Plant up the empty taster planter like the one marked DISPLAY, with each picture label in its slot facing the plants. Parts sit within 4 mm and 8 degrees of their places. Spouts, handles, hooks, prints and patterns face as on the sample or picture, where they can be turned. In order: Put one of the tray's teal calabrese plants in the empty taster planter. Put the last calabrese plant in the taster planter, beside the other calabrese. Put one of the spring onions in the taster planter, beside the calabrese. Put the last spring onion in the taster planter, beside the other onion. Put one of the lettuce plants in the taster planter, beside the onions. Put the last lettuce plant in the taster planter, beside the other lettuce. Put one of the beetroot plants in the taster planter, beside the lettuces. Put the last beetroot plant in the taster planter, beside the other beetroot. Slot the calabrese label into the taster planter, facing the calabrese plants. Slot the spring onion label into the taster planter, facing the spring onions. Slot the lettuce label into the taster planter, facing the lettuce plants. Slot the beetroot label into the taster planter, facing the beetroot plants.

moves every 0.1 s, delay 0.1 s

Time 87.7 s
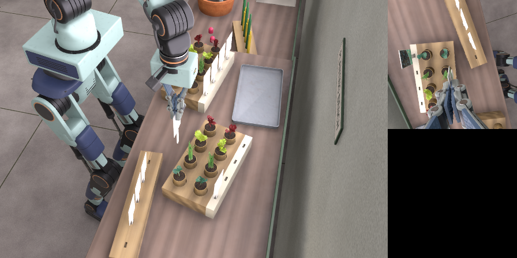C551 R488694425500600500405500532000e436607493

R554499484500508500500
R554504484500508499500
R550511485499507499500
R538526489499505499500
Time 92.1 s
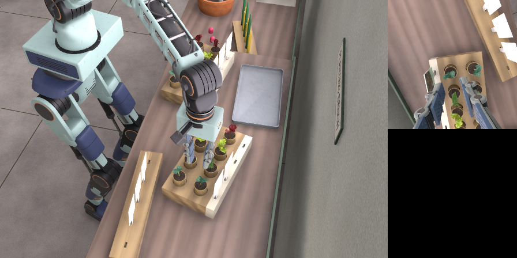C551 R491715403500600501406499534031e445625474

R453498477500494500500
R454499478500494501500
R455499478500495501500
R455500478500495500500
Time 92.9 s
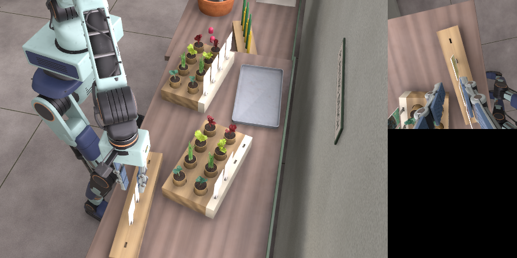C551 R453717385500600500402500518031e429624465

R494517497
R499508500
R500503500
hold
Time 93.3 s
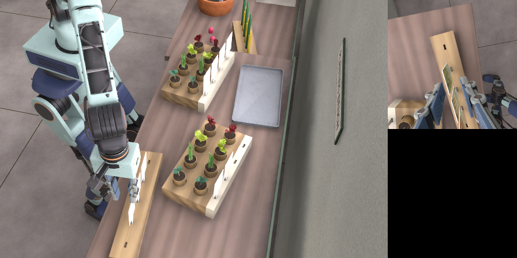C551 R450723384499600500401499517031e429625463

hold
R501508500500500499500
R502517499
R502523499
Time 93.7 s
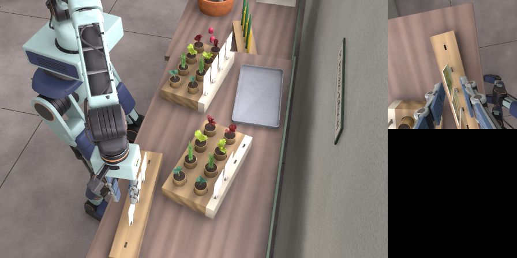C551 R450727384500600500401500517031e429627462

R501522500
R500518501
R500511500
R500505500
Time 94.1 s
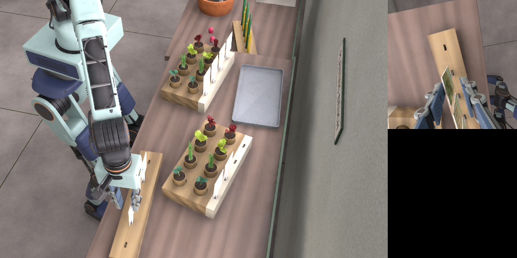C551 R451734384500600501401500517031e430629461

R500502500
hold
R500500499500500500469
hold
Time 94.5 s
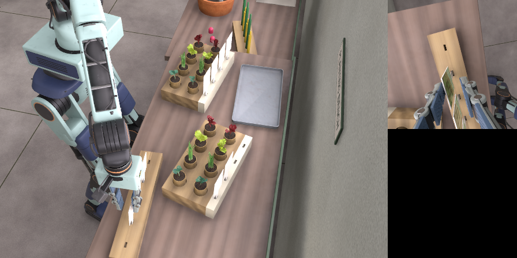C551 R451735383500600500401500517028e430630460

hold
hold
hold
hold
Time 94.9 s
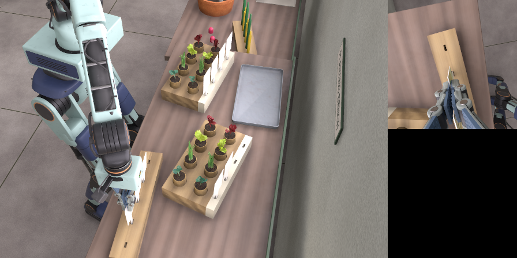C551 R451735383500600500401500517001e430630460

hold
hold
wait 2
R500493500
R500484500
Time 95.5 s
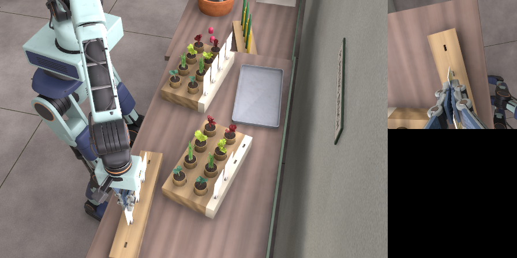C551 R451735383500600501401500517000e430629460

R500472500
R500463500
R501454502
R505450504
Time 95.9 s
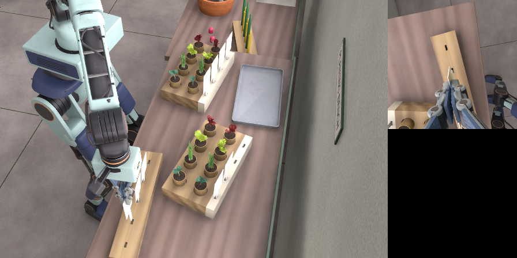C551 R451721383500600500401500517000e428624464

R515455511500502500500
R526466520500504500500
R536478528501505500500
R540487532501505500500
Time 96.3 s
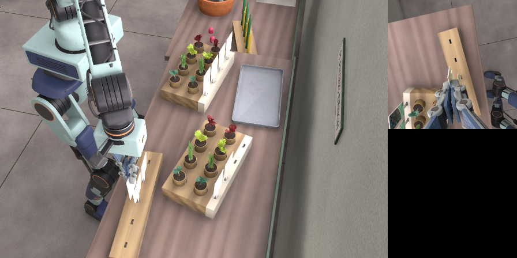C551 R457705388501600500402501520000e429619470

R541491534500505500500
R542490534500505500500
R541490535501505500500
R541491534501505500500
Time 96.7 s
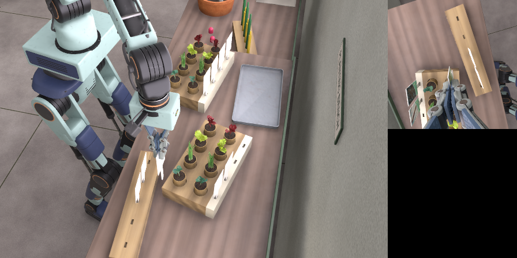C551 R475700402500600500404500527000e436615479

R542491535500506499500
R542491535500506499500
R542493534500505500500
R544496532500505500500
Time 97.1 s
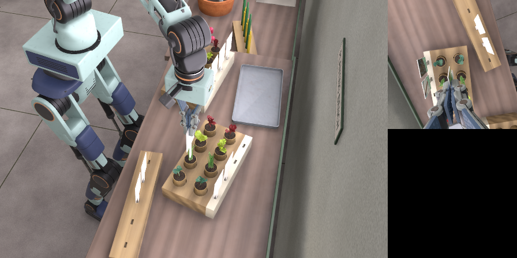C551 R495695419500600500407500536000e443614488

R546503528501505500500
R547511523501505500500
R543524514500505499500
R537535508500504499500
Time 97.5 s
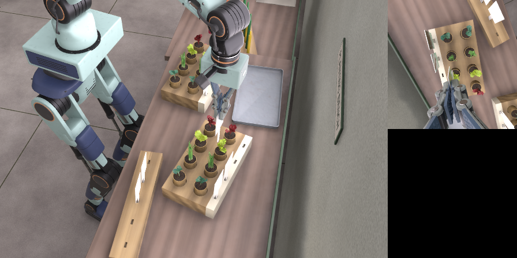C551 R513697429499600501409499542000e451619490

R524543504
R513545501
R505535500
R501523499
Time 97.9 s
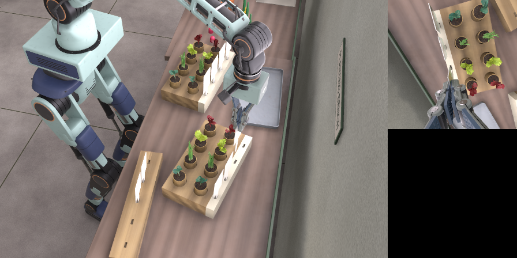C551 R524714431500600501411499546000e460629487

R499510499
hold
hold
hold
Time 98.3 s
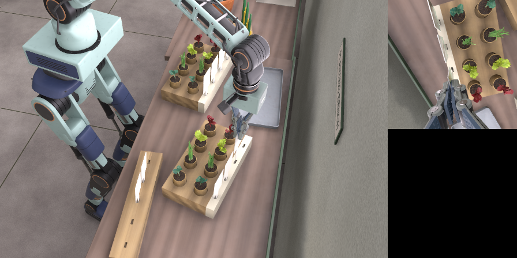C551 R525720431500600501411500546000e461630487

R500506500499501500500
R500512500
R500515500e501504496
R500515499e501505494
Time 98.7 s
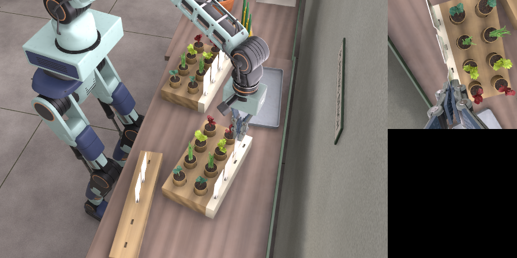C551 R525723431500600500411500546000e461631487

R501516499501500501500
R502517500501500502500
R502513499
R501507500
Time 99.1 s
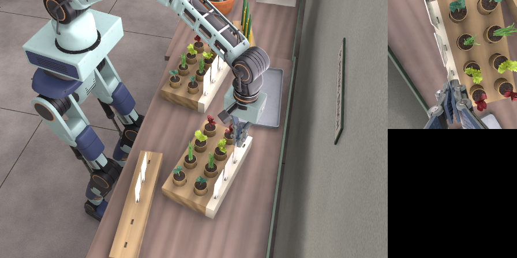C551 R525729430499600501411498546000e463635485

R500502500
hold
hold
R500500500500500500525
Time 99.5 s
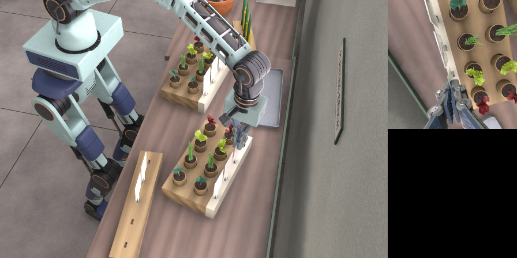C551 R525731430498600501411498546000e463636485

hold
R500500500
hold
hold
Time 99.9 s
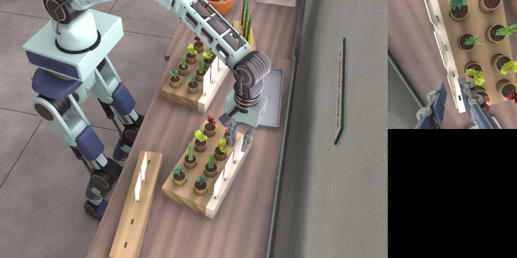C551 R525731430498600501411498546031e464636485

hold
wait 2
R500492500
R499482500
R495469499500499500500
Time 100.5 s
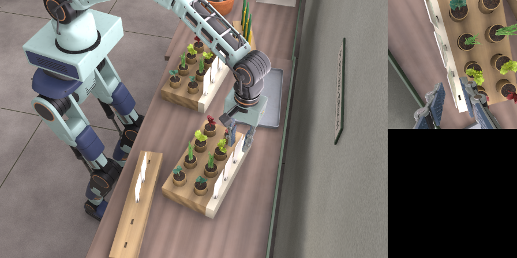C551 R525729430498600501411498546031e463634485

R488463497500498500500
R473468493500497500500
R457481490500495500500
R448491488501493500500
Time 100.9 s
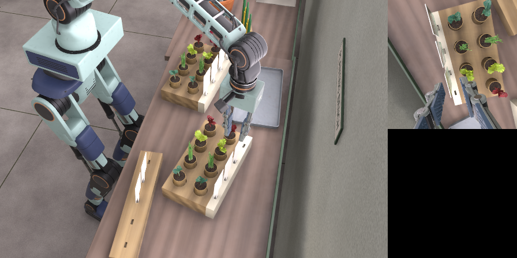C551 R517716429499600500410499543031e454623487

R446496489501493500500
R447498489500493500500
R447498489500493500500
R446498488500493500500
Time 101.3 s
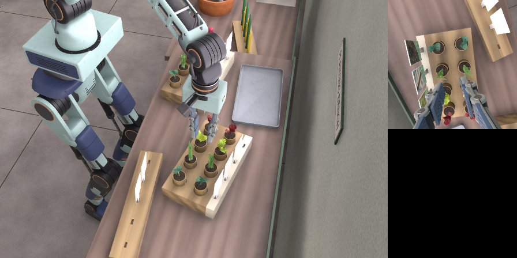C551 R496714425500600500406500534031e444615488

R446499487500493500500
R447499488500493500500
R447501489501493501500
R454510490501494501500
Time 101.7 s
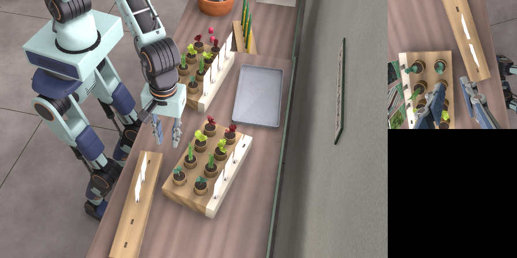C551 R473714420501600500403501524031e432608488

R463519492500495500500
R479522496
R492518498
R499510499500500501500
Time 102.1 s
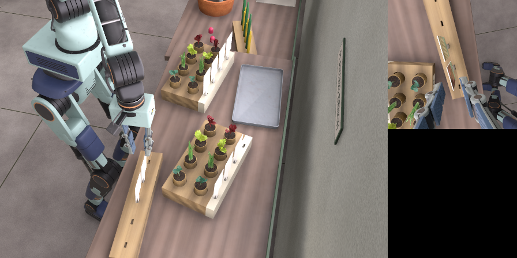C551 R457720417501600501401501517031e426606486

R500503500
hold
hold
R499508501
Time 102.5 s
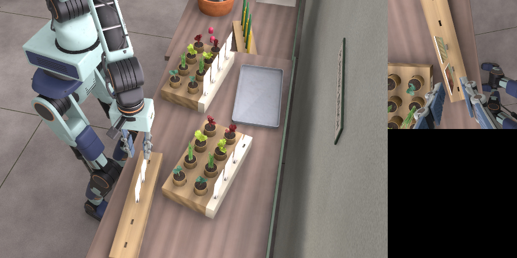C551 R456723417500600501401500517031e427607485

R498517501
R499523501
R500524500
R500518500
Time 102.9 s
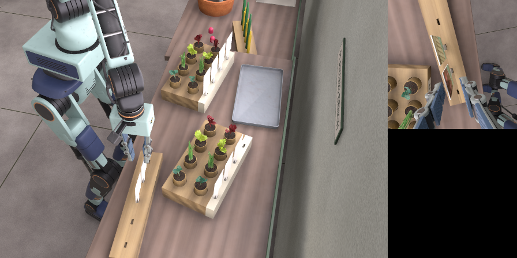C551 R456730417500600501401500517031e429610482

R499511501
R500505500
R500502500
R500501500
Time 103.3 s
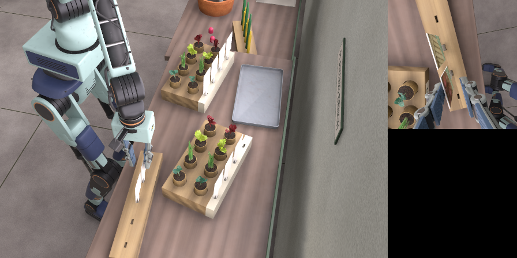C551 R456735417500600501401500517031e430611480

R500500500500500500469
R500500500
hold
hold
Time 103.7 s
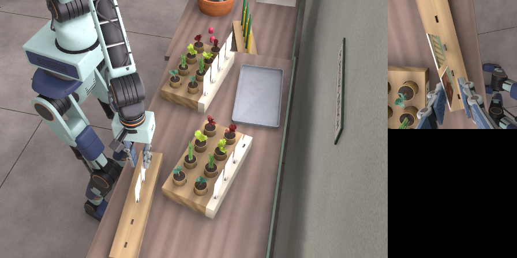C551 R456735417500600501401500517012e430611480

hold
hold
hold
hold
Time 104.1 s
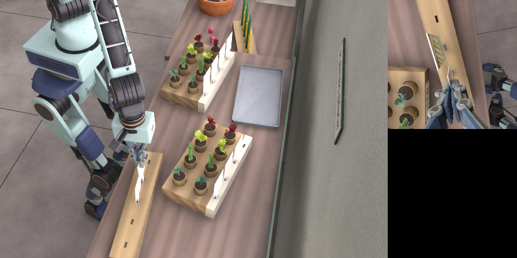C551 R456735417500600501401500517000e430611480

hold
hold
R500493500
R500484500
R502474501
